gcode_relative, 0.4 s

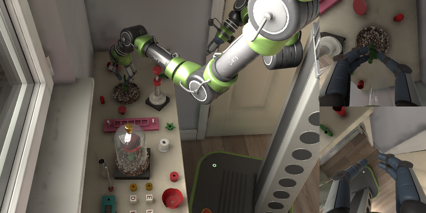R 260 -335 831, 42 -13 -90, -30 -95 0, 22, tips 0 -20 145, 12 19 147, -12 19 147. L 572 -75 832, -3 0 -100, 98 -22 -3, 19, tips 0 19 146, 12 -18 147, -12 -18 147. Base. Camera 181 893 1795, 16 -65 -74, -97 -24 -1

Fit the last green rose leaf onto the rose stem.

T1 G91 G1 X0.0 Y0.0 Z0.0 A0.0 B0.0 C0.0 S22.5
T2 G91 G1 X-36.9 Y-35.9 Z21.2 A0.0 B-0.4 C-4.9 S23.8
T2 M100 (thumb) 0.0 2.9 0.0
T2 M100 (index) 0.0 -1.4 0.0
T2 M100 (middle) 0.0 -1.9 0.0
